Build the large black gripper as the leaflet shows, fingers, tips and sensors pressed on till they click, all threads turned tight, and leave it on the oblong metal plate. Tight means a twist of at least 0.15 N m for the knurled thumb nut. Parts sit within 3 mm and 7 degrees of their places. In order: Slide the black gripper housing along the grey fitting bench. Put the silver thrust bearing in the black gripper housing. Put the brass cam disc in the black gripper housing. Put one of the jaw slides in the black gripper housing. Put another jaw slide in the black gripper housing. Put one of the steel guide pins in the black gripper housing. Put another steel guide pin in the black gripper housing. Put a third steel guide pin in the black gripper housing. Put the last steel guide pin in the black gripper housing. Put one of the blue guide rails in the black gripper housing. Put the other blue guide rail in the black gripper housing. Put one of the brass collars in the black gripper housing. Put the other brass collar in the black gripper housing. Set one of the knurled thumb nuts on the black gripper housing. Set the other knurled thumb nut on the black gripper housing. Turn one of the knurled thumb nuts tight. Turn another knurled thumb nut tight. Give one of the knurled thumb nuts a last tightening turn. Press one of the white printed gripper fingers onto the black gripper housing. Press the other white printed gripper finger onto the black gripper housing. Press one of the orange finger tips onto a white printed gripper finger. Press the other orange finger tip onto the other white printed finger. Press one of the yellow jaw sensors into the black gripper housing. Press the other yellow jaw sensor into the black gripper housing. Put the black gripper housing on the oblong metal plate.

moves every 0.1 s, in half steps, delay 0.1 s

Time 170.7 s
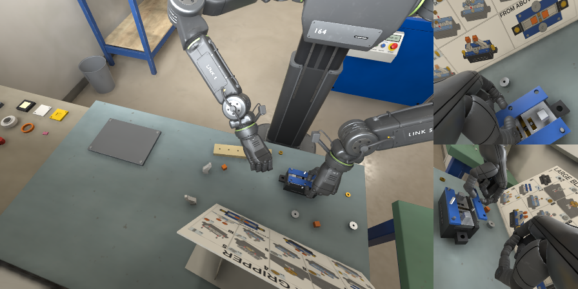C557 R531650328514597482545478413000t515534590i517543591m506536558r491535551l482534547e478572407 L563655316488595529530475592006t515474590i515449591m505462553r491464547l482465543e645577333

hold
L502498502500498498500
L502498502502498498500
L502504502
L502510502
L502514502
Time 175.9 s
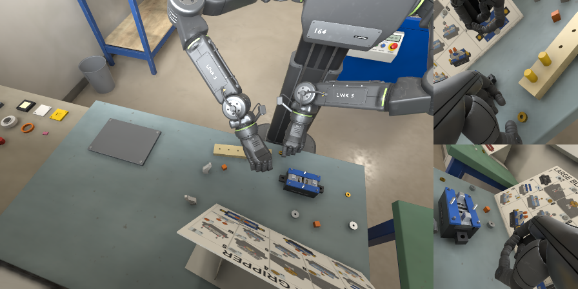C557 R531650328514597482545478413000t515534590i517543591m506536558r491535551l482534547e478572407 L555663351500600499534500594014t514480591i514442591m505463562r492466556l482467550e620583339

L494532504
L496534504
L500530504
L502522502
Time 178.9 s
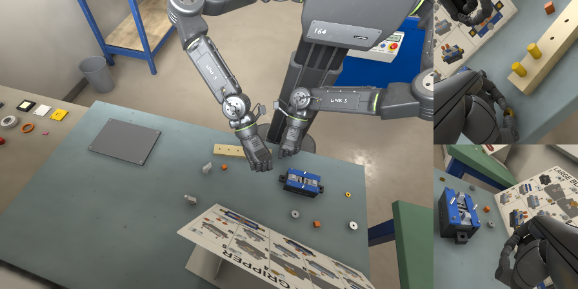C557 R531650328514597482545478413000t515534590i517543591m506536558r491535551l482534547e478572407 L554668351500600500534500594003t514473590i516451591m506463554r492465549l482465544e619586340

L509444487502492500500e503446490
L519444464504486500500e513438487
L533452437504482498500e535444481
L544464416504480498500e549458480
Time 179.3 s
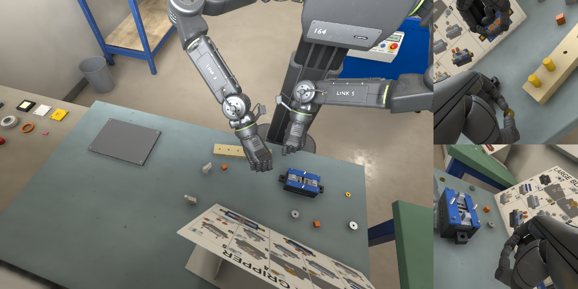C557 R531650328514597482545478413000t515534590i517543591m506536558r491535551l482534547e478572407 L555659348500600501529499596003t515473590i515451591m506463554r491465548l482465544e621577338

L547474408504478498500e555472482
L544482416504478498500e551480484
L537488431506478500500e535488491
L528494448506478500500e524494494
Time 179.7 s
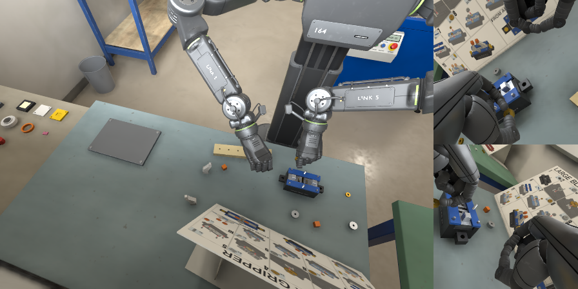C557 R531650328514597482545478413000t515534590i517543591m506536558r491535551l482534547e478572407 L563655333501600504516496599003t515473590i515451591m506463554r491465548l482465544e630573335

L521494460504480500500e514496497
L514498477502486498500e510502497
hold
L504500498
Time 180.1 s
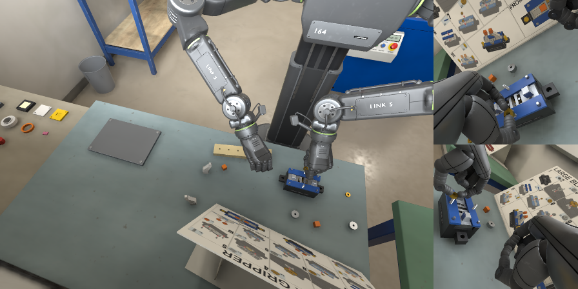C557 R531650328514597482545478413000t515534590i517543591m506536558r491535551l482534547e478572407 L566654327501600507506493600003t515473590i515451591m506463554r491465548l482465544e632572334

hold
hold
hold
L502500500508500503500
L502500498515500507500
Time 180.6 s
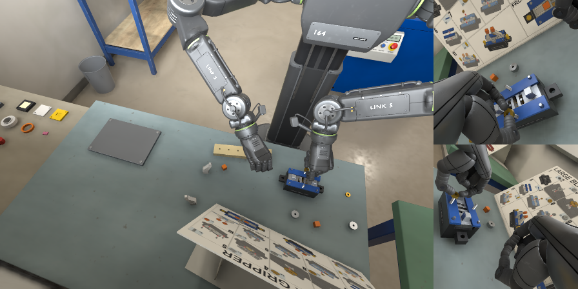C557 R531650328514597482545478413000t515534590i517543591m506536558r491535551l482534547e478572407 L566654327502600507506493600003t515473590i515451591m506463554r491465548l482465544e632573334

L504504498
L504508500508500503500
L502510502
L502510500
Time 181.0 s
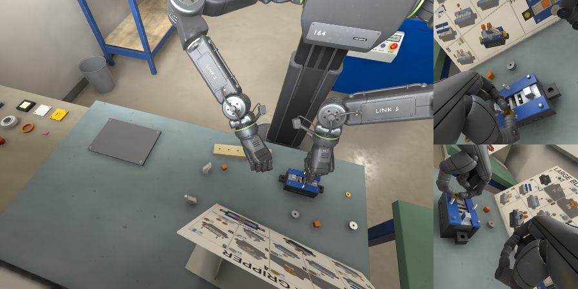C557 R531650328514597482545478413000t515534590i517543591m506536558r491535551l482534547e478572407 L566655326499599514506486599003t515473590i515451591m506463554r491465548l482465544e635574334

L502512500
L502512502
L502510502
L502508502
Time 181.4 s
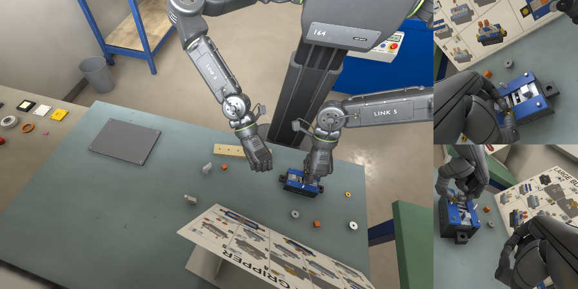C557 R531650328514597482545478413000t515534590i517543591m506536558r491535551l482534547e478572407 L566658326499599514506486599003t515473590i515451591m506463554r491465548l482465544e634575334

hold
hold
hold
hold
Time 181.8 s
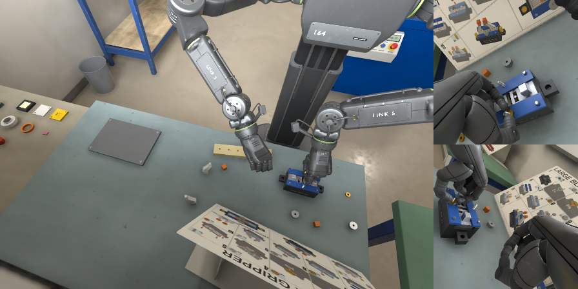C557 R531650328514597482545478413000t515534590i517543591m506536558r491535551l482534547e478572407 L566658326499599514506486599003t515473590i515451591m506463554r491465548l482465544e634576334

Lt500498499i500502499
Lt500501500i500501500
Li500499500
Lt500502500i500498500
Lt500503500i500497500
Lt500505500i499494500m500500502r500500501l500500501
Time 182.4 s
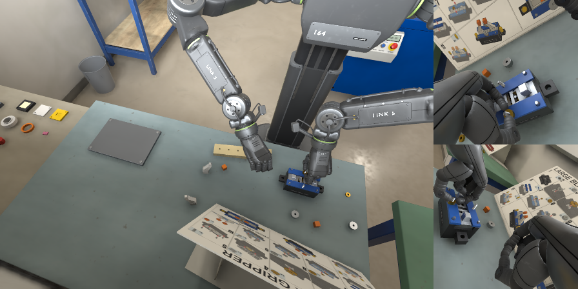C557 R531650328514597482545478413000t515534590i517543591m506536558r491535551l482534547e478572407 L566658326499599514506486599005t515474590i515450591m506463554r491465548l482465544e634576334

Lt500503500i499494500m500500505l500500502
Lm500500505r500501505l501502504
Lm500500505l500501503
Lr500500503
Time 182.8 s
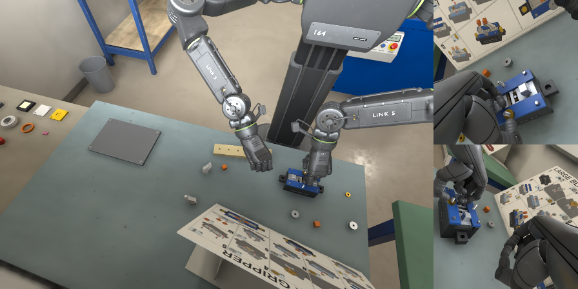C557 R531650328514597482545478413000t515534590i517543591m506536558r491535551l482534547e478572407 L566658326499599514506486599012t515478590i514444591m506463559r491466552l482466547e634576334

L506492502m500500502r500500502l500500501
L508476499498502500500r500500502l500500501
L523468492496506500500m500500501
L549470482494512500500l500500501e550470494
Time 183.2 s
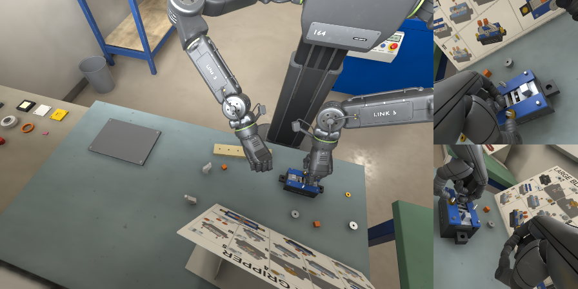C557 R531650328514597482545478413000t515534590i517543591m506536558r491535551l482534547e478572407 L566656326499599513506487599012t515478590i514444591m506463562r491466555l482466549e636574334

L578482470492516501500e576472492
L603492460492518501500e598476498
L617504455492518499500t499501500i500499500e608482501
L623516454492518499500e625506510
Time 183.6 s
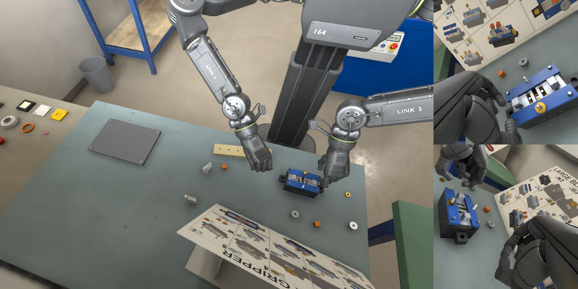C557 R531650328514597482545478413000t515534590i517543591m506536558r491535551l482534547e478572407 L579654321500600509515491598012t515478590i514444591m506463562r491466555l482466549e651570333

L613524457492518501500i500499500l501501500e620522515
L595536464492518501500e600534520
L568538475490518501500l500501501e574544520
L543540487490518501500l500500501e549544516
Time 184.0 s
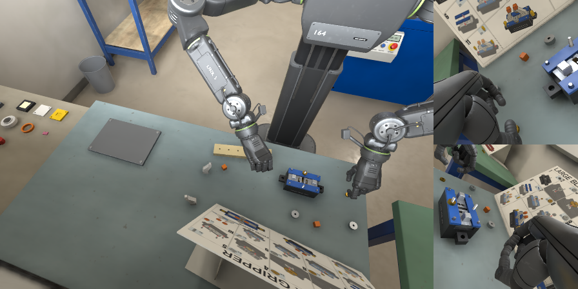C557 R531650328513597482545478413000t515534590i517543591m506536558r491535551l482534547e478572407 L597658313500600504526496596013t514479590i514442591m506463562r491466555l482467549e669574336

L524532494492514501500e529538512
Le510520505
L504508502498504500500
L502502502
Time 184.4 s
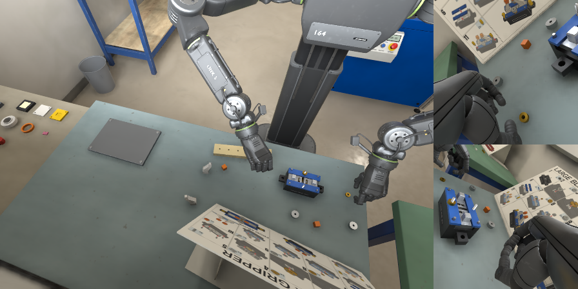C557 R531650328514597482545478413000t515534590i517543591m506536558r491535551l482534547e478572407 L601663312500600500533500594013t514479590i514442591m506463562r491466555l482467550e673578338

hold
Ri500497499
L500500502
L494510506
Ri500498499 L489522509
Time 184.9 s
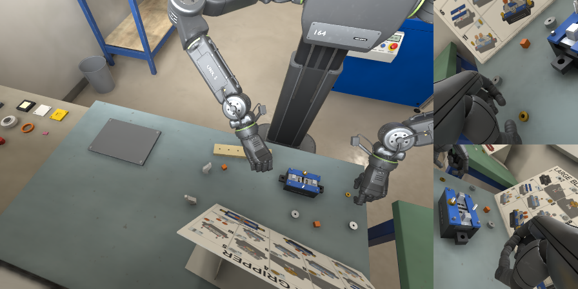C557 R531650328514597482545478413000t515533590i516542591m506536558r491535551l482534547e478572407 L601664312500600500534500594013t514479590i514442591m506463562r491466555l482467550e673579338

L491530507
L494534504
L500528504
L500520504
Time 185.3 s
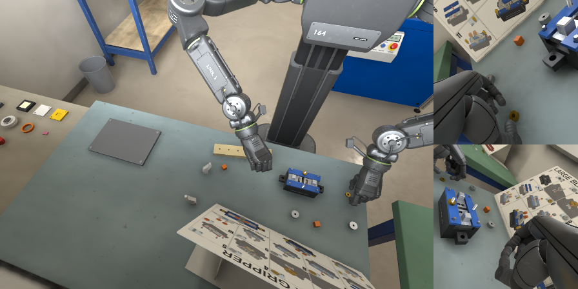C557 R531650328514597482545478413000t515533590i516542591m506536558r491535551l482534547e478572407 L600669313500600500534500594013t514479590i514442591m506463562r491466555l482467550e671583337

L502510502
hold
L500502502
hold
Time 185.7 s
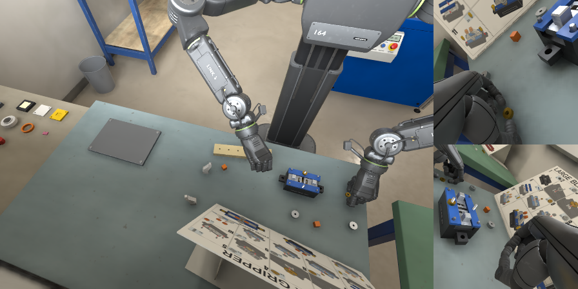C557 R531650328514597482545478413000t515533590i516542591m506536558r491535551l482534547e478572407 L600671313500600500534500594013t514479590i514443591m506463562r491466555l482467550e670584337

hold
Lt500495500i500504501
hold
Li500504501
Li501504500
Li501504500
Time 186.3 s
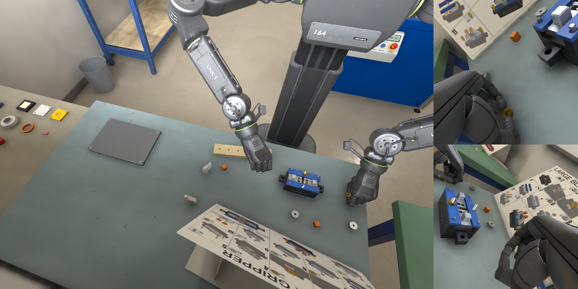C557 R531650328514597482545478413000t515533590i516542591m506536558r491535551l482534547e478572407 L600671313500600500534500594007t514474590i515447591m506463562r491466555l482467550e670584337

Lt500499500i500504500
Lt500498500i500504501
L502500502t501500500i500501500
Lt501498499i501502499m500500498r500500498l500500498
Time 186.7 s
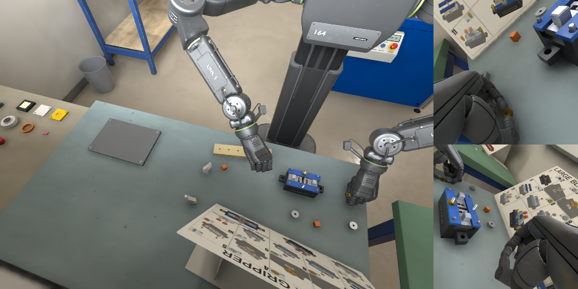C557 R531650328514597482545478413000t515533590i516542591m506536558r491535551l482534547e478572407 L600671313500600500534500594004t514473590i515450591m506463562r491466555l482467550e670584337

Ri500499499 Lm500500497l501500498
Lt500496499i500504499r500500498
Ri501499499 Lt500496499m500500497r500500498l501500498
Lr500500498
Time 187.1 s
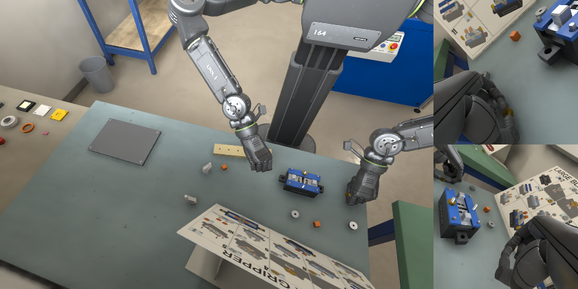C557 R531650328514597482545478413000t515533590i516543591m506536558r491535551l482534547e478572407 L600671313500600500534500594003t514473590i515451591m506463559r491466553l482467548e670584337

Lm500500497r500500498l500500498
Lr500500498l500500498
Ri500498499 Lm500500497r500500498
L502498502
